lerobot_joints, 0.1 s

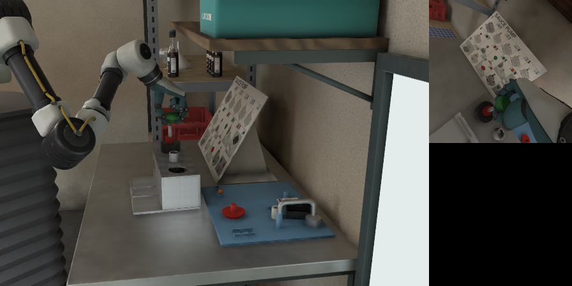R joints -1 37 136 19 -95 36, 395 -334 196, 1 -1 -100, 97 -25 1, 16, tips 16 31 123, 24 62 124, 5 63 123, -10 43 56, -22 41 51. Torso joints 394. Base. Camera -487 -1278 517, 72 63 -29, 66 -75 0
{"j1.pos": -1.2, "j2.pos": 36.8, "j3.pos": 135.8, "j4.pos": 19.5, "j5.pos": -94.6, "j6.pos": 36.2, "grip.pos": 17, "thumb_x.pos": 16.0, "thumb_y.pos": 31.1, "thumb_z.pos": 122.5, "index_x.pos": 23.5, "index_y.pos": 62.0, "index_z.pos": 124.4, "middle_x.pos": 5.1, "middle_y.pos": 62.7, "middle_z.pos": 123.4, "ring_x.pos": -10.0, "ring_y.pos": 42.6, "ring_z.pos": 56.0, "little_x.pos": -21.6, "little_y.pos": 41.4, "little_z.pos": 51.3, "t1.pos": 393.7, "forward.pos": 0.0, "left.pos": 0.0, "turn_left.pos": 0.0}

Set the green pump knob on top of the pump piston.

{"j1.pos": -0.7, "j2.pos": 36.6, "j3.pos": 135.8, "j4.pos": 19.5, "j5.pos": -95.1, "j6.pos": 36.0, "grip.pos": 1, "thumb_x.pos": 17.2, "thumb_y.pos": 51.3, "thumb_z.pos": 115.4, "index_x.pos": 21.7, "index_y.pos": 50.2, "index_z.pos": 120.8, "middle_x.pos": 5.2, "middle_y.pos": 54.0, "middle_z.pos": 119.5, "ring_x.pos": -10.5, "ring_y.pos": 42.2, "ring_z.pos": 56.5, "little_x.pos": -20.9, "little_y.pos": 40.6, "little_z.pos": 51.9, "t1.pos": 393.8, "forward.pos": 0.0, "left.pos": 0.0, "turn_left.pos": 0.0}
